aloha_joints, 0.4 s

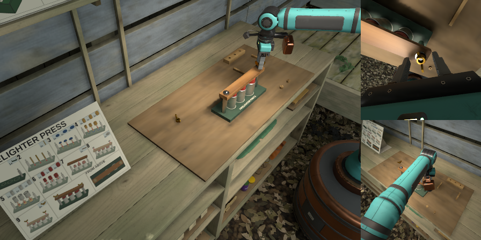R joints 2 4 97 0 79 157, 693 -18 167, 0 1 -100, 36 -93 -1, 52. Camera 513 1213 960, 31 -64 -70, -90 -44 0
[0.031, 0.063, 1.695, 0.007, 1.379, 2.744, 0.48]

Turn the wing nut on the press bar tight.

[0.021, 0.031, 1.711, 0.007, 1.395, 2.753, 0.48]
